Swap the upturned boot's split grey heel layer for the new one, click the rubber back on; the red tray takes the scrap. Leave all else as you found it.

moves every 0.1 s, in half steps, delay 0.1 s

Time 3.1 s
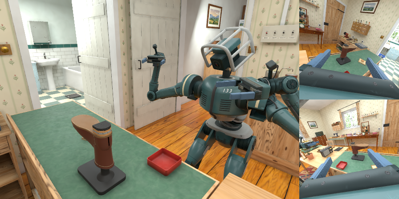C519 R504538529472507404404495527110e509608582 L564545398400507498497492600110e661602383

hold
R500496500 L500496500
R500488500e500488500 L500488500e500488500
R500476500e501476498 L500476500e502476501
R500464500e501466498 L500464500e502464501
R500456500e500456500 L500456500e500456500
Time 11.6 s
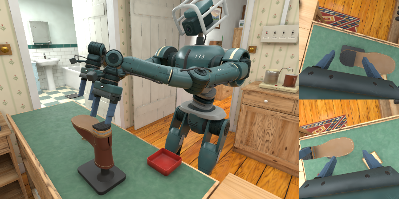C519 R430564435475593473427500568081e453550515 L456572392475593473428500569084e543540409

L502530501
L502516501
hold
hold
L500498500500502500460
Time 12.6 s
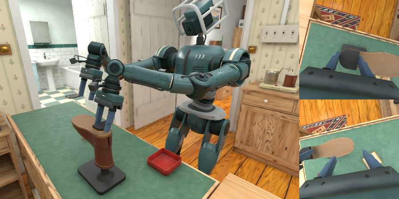C519 R430564435475593473427500568081e453550515 L457579392475593474428500570054e544544408

L500498500500500500490
L500484500500500500490
R501500498 L500468500
R508500489 L504450497
R516502475 L511452492
R530504450 L536462476e523500471
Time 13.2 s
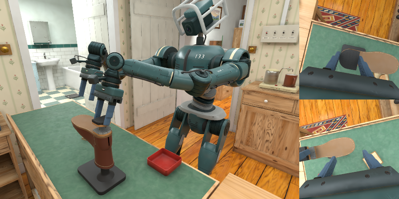C519 R430564434475593473427500568081e453550514 L457573392475593474428500570054e544540408

R542506432501502498500 L561476458e549518447
R551506419 L581488444
R553506415500502500500 L588490439
R553506415 L593492439
R553506415 L594492437
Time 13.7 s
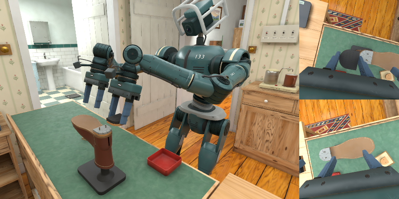C519 R441565416475593474428500569081e459547499 L473567381475593474428500570054e557543395

R553506415 L594492437
R550506418 L587492441
R541516433 L568494455
R529526455 L543496471
R513532475498502499500 L520498488
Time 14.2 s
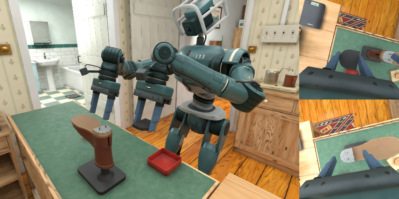C519 R455567395475593474428500569081e473541481 L496564366475593474428500570054e577546384

R505528491 L506498497
R501518498
hold
hold
hold
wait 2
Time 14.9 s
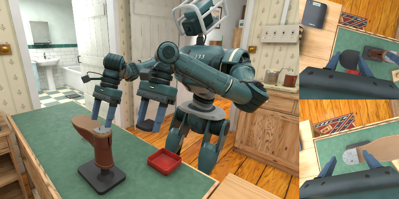C519 R456573392475593473428501570081e475543479 L498564364475593474428500570054e579546383

hold
R500506500500500500497
R502514501500500500494
R503524499
R503530499501500503500
R502528501
R502518501
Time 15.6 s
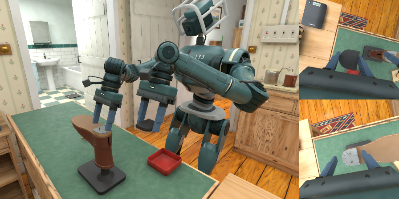C519 R457577392475593474428500570075e475546479 L498564364475593474428500570054e579546383

R502510501
hold
hold
R500500500500498500460
R500498500500498500460
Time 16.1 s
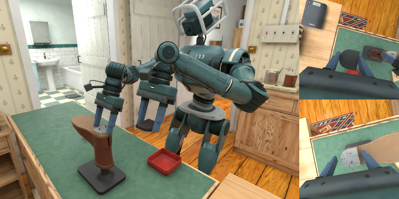C519 R457580392474593474428500570075e475548480 L498564364475593474428500570054e579546383

R500500500500500500460
R500500500500500500460
R500500500500500500460
R500500500500500500490
R500498500500500500490
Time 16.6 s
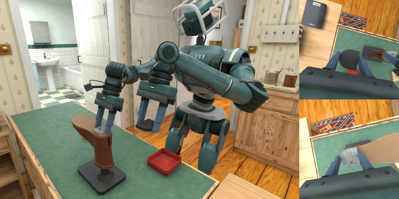C519 R457580392474593473428500569053e475547480 L498564364475593474428500570054e579546383

R500486500500500500490
R500470500
R504454502 L500500500
R510450503e503480495
R534462514e496498503
